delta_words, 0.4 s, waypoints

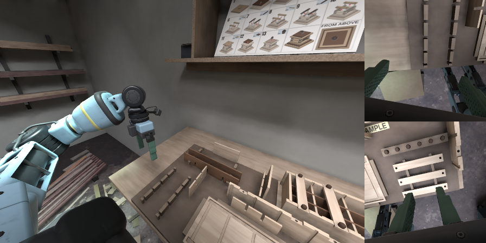R 471 281 -68, 0 100 1, 79 0 -61, 34. L -137 305 377, 11 98 -14, 62 -18 -76, 110. Base. Head 37 26. Camera 1397, 0 43 90, 100 0 0

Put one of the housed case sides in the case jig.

R up 1 tipaway 0 L right 57 up 18 near 18 tipaway 9 cw 12 tipleft 5 B500500500
